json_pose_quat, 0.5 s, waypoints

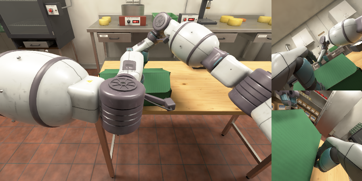R 899 -12 63, 0 0 -100, 1 100 0, 0, tips 21 50 152, 30 65 154, 6 64 154. L 680 4 162, 69 0 -72, -72 0 -69, 93, tips 21 -1 153, 30 -115 155, 6 -115 154. Base. Head 0 37. Camera 262 0 411, 80 0 -60, 0 -100 0
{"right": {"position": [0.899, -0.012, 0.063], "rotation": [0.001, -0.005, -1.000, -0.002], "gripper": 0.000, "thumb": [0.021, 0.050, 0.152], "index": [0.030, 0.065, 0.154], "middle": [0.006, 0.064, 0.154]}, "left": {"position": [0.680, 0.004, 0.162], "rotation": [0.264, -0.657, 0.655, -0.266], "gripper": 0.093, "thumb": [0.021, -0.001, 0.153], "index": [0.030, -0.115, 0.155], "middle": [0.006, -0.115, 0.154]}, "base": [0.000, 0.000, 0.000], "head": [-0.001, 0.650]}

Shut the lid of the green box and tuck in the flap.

{"right": {"position": [0.898, -0.012, 0.063], "rotation": [-0.001, -0.003, -1.000, -0.002], "thumb": [0.021, 0.052, 0.152], "index": [0.030, 0.063, 0.154], "middle": [0.006, 0.063, 0.154]}, "left": {"position": [0.704, 0.004, 0.165], "rotation": [0.275, -0.652, 0.651, -0.275], "gripper": 0.076, "thumb": [0.021, -0.009, 0.154], "index": [0.030, -0.115, 0.154]}}
